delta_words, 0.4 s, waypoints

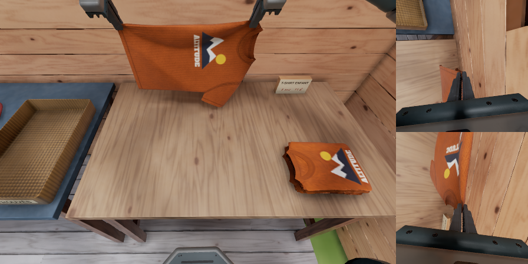R 183 244 661, -2 82 57, -3 -57 82, 4. L -259 245 646, -2 82 57, -2 -57 82, 4. Base. Camera 1439, 0 78 63, 100 0 0

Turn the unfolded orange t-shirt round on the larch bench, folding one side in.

R right 2 down 1 tipnear 1 ccw 1 close 4 L right 3 open 2 B500500500
